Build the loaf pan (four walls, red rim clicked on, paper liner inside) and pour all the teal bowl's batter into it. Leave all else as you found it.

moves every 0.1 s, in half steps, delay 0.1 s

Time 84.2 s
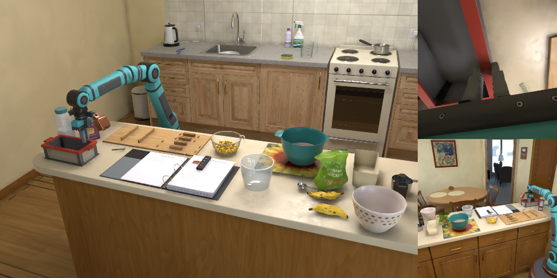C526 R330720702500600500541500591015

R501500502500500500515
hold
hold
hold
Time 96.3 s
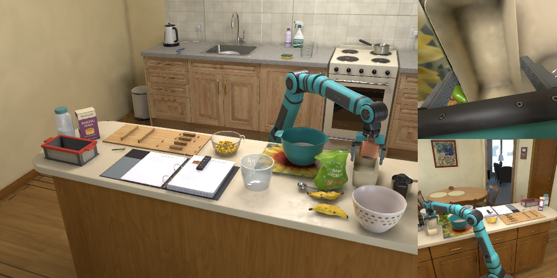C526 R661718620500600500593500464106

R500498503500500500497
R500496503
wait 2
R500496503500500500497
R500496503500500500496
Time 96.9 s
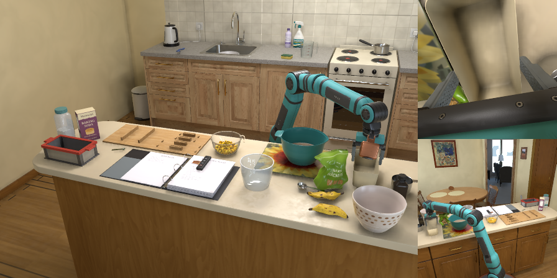C526 R661718620500600500593500464100

R500496503500500500509
R500498503500500500497
R500498503500500500496
R500498503500500500509
R500496503500500500497
hold
R500496503500500500509
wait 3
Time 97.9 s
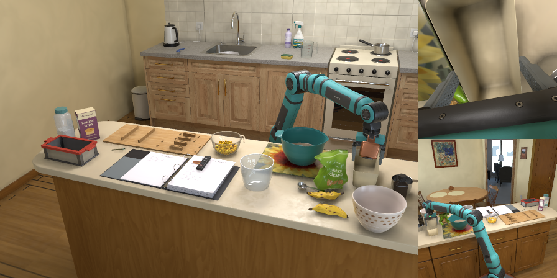C526 R661718620500600500593500464099

R498470504
R498438504
R500392503
R500358503
R500334503
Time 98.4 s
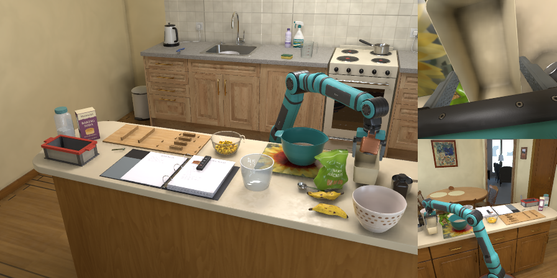C526 R661711620500600500593500464099

R495326503
R480330507500506500500
R455348512500514500500
R410392522500526500500
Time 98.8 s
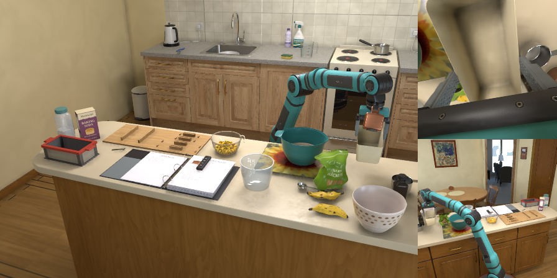C526 R661684620500600500593500463099

R368440532500538500500
R338478538500546500500
R328496541500550500500
R327500539498552501500
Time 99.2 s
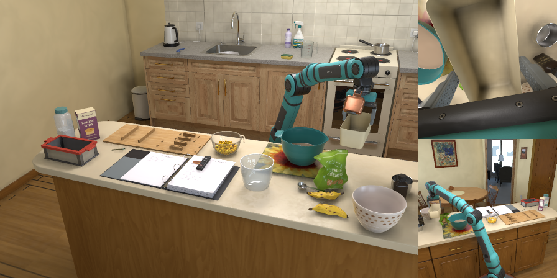C526 R643671624500600500585500447099

R328502538500552503500
R327502536500552503500
R327500539501552502500
R327502539500552500500
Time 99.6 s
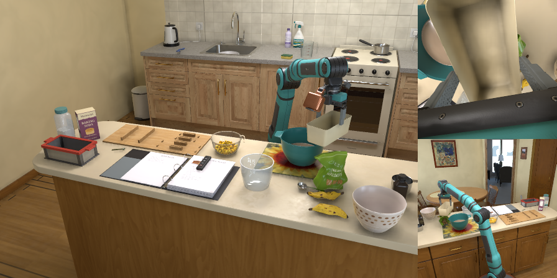C526 R616671630500600500566500425099

R325500540500552500500
R326502537500550503500
R326502537500550503500
R326510537500550503500
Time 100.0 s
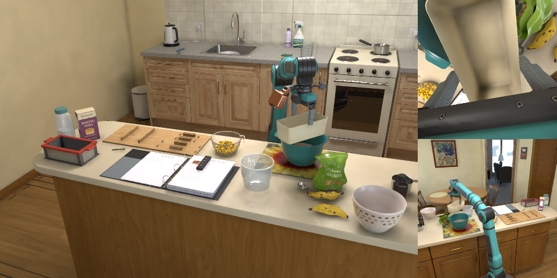C526 R591672635501600500545499411099

R326514537500552503500
R327520539501552502500
R327526536501552502500
R329534535501552502500
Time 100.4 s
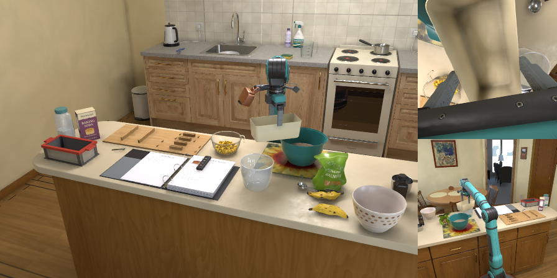C526 R563673640501600499518499402099

R329540535501552502500
R331542534501552502500
R331544534500552503500
R332544533500552503500
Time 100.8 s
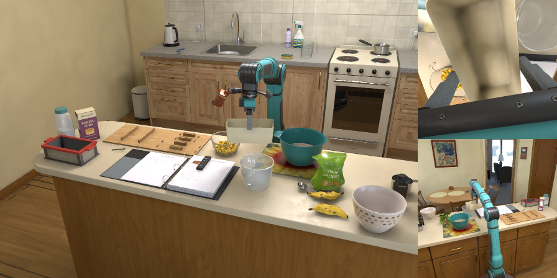C526 R533680646501600500485500401099

R341542534500550503500
R366536528501542502500
R397528521501532502500
R440516513
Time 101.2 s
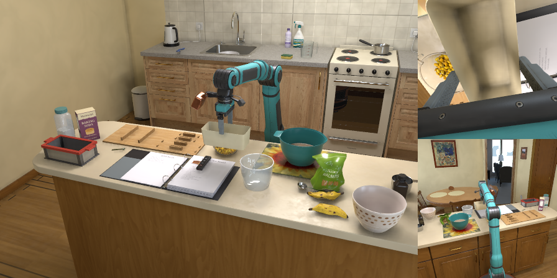C526 R507687651500600499458500409099

R472506505
R492500503500502500500
hold
hold
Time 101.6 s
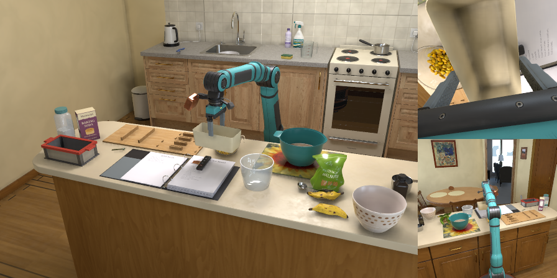C526 R499689653500600500451500413099

hold
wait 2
R504498499
hold
hold
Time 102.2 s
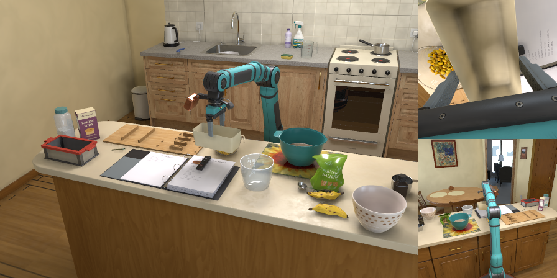C526 R499689653500600500451500413099

hold
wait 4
B500499500
B501494500
B502487500
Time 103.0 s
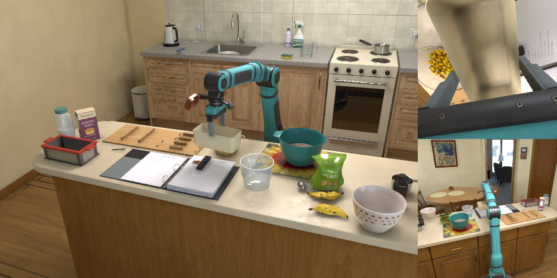C526 R499689653500600500451500413099

B503478500
B503471500
B504463500
B506457500
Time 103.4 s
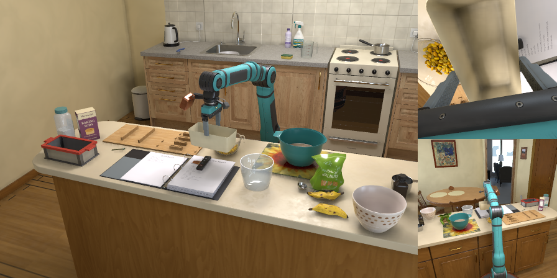C526 R493689655500600500451500413099

B507450500
B507444500
B508438500
B509434500
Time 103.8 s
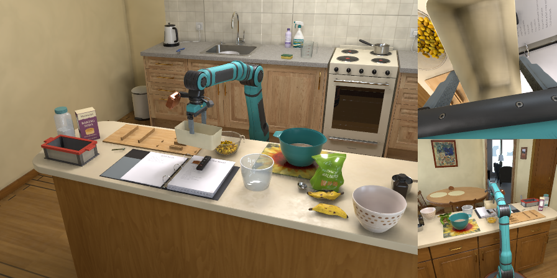C526 R475689662500600500451500413099

B509430500
B509427500
B509424499
B510422499
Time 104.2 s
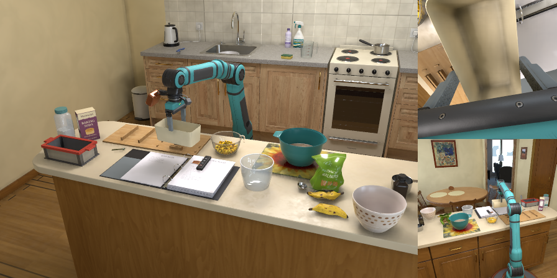C526 R449689673500600500451500413099

B510421500
B510421500
B510422500
B510423500
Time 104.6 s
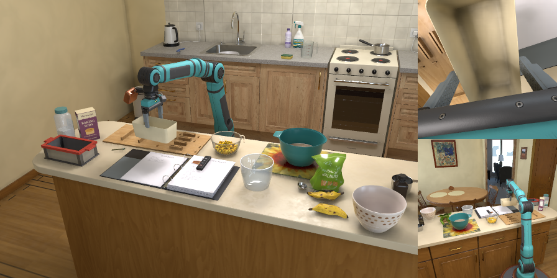C526 R420689685500600500451500413099

B510425500
B509428500
B509432499
B508437500
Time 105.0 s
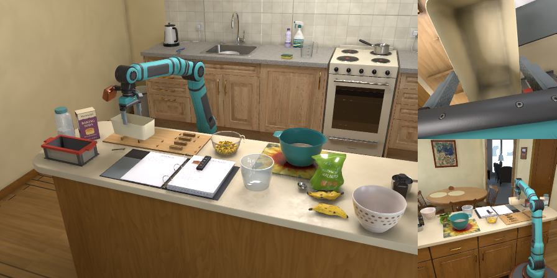C526 R392689696500600500451500413099

B508442500
B507447500
B506453499
B505460500
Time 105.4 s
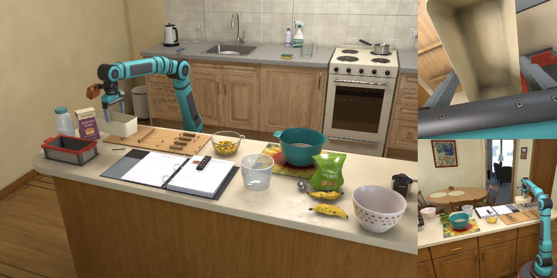C526 R370689705500600500451500413099

B504468500
B503476500
B502484500
B501491500
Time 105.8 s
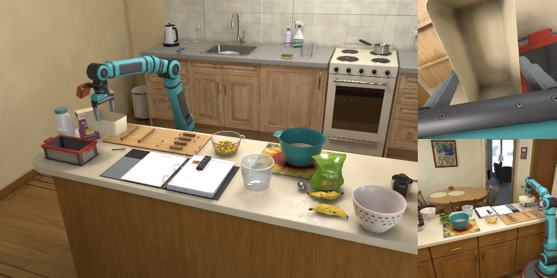C526 R357689710500600500451500413099

hold
hold
hold
hold
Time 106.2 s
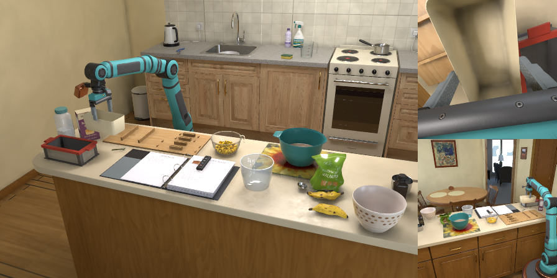C526 R355689711500600500451500413099

R498498501
R481498494500498500500
R458498486
R427500473500496500500
R404500465500494500500
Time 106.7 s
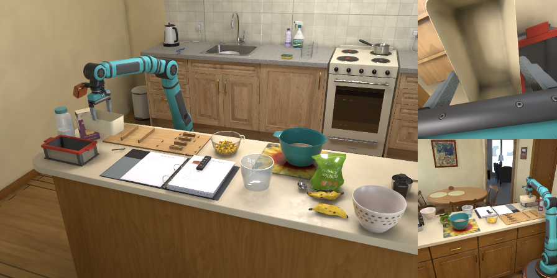C526 R353689710500600500451500413099

R388502459500492500500
R381500457500492500500
R380500455498492501500
R381502457498492501500
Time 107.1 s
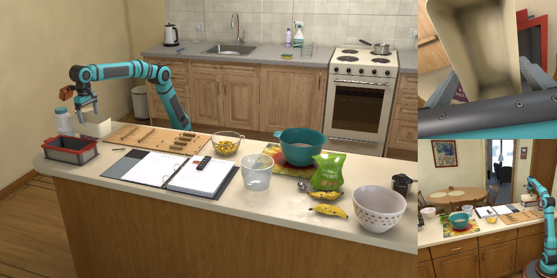C526 R336690704501600500455501411099

R384506457500492503500
R392512461
R420524470501496502500
R452534485500498500500
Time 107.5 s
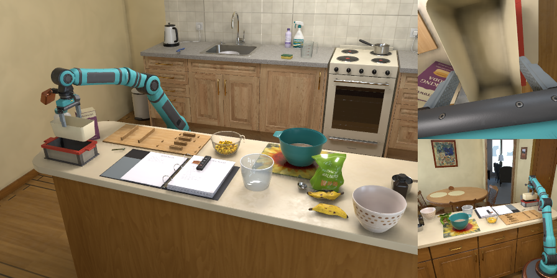C526 R317691696500600500459500409099

R484528494
hold
R503504500
R503500500
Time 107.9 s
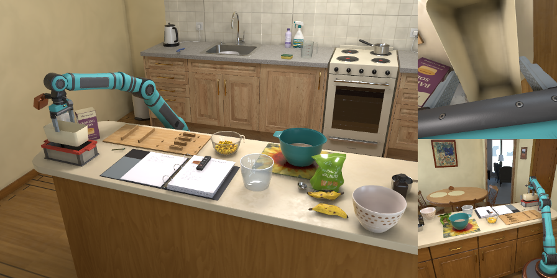C526 R310695694500600500459500409099

hold
hold
R503498500
R503504500
R503508500
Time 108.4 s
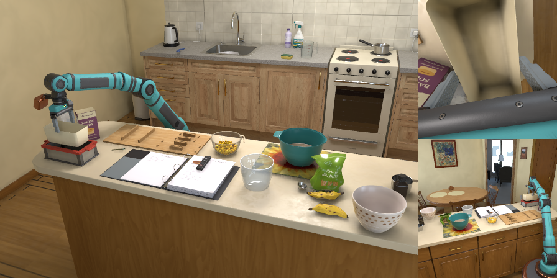C526 R310696694500600500459500409099

R503512500
R504512502
R504514502
R504512502
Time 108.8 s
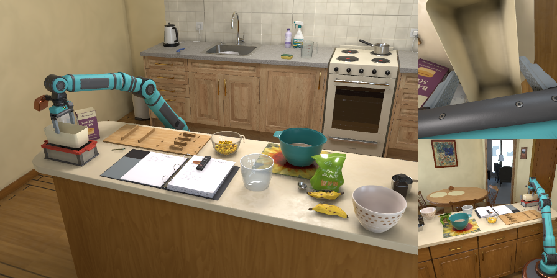C526 R310698694500600500459500409099

R503506500
hold
hold
R503498500
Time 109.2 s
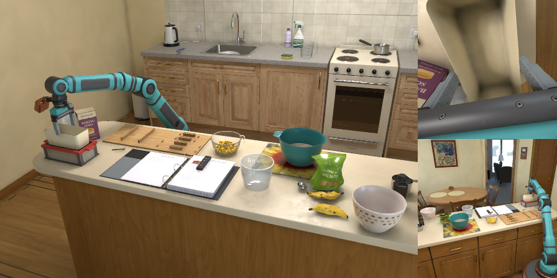C526 R310700694500600500459500409099

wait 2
R503512500
R503532500
R503554500
R504568502
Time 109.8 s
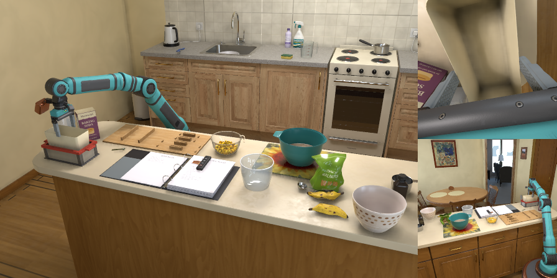C526 R310703694500600500459500409099

R504564502
R502554503
R501538502
R501530502498498501511
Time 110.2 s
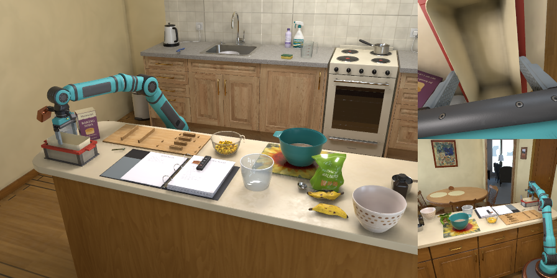C526 R311712694500600500459500409099

R503518500
R503510500
R503500500500500500500
hold
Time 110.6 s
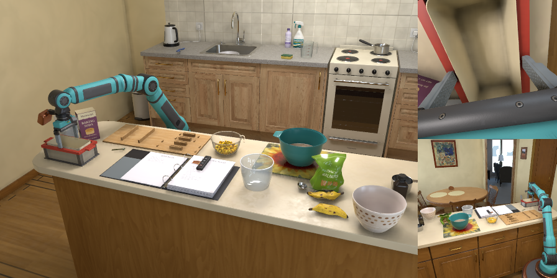C526 R310717694500600499460499408110

hold
hold
R503472500
R508446501501500502497
R537422496
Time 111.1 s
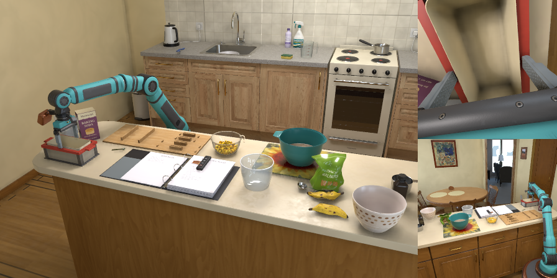C526 R310716694500600500460500408110

R575418491500500500494
R618436483502500499500
R645458481502500499495
R663476478
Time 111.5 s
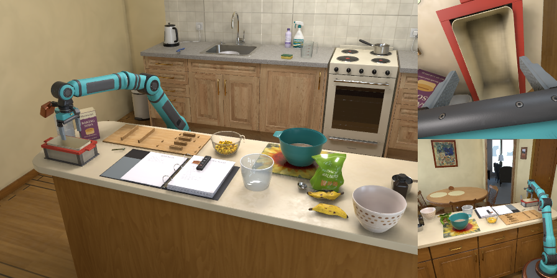C526 R317706693500600500460500408101

R668484477502500499495
R670484478
R668486477502502499495
R668486477
